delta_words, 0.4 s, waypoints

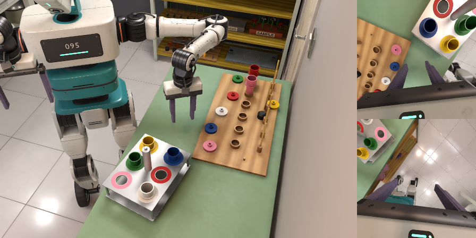R -489 739 805, 0 100 0, -98 0 -21, 128. L 8 902 890, 0 100 0, -97 0 -24, 60. Base. Camera 1055, -1 72 70, 100 1 0

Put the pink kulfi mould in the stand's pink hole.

R right 0 tipaway 0 L right 108 down 3 away 98 ccw 1 B500500500
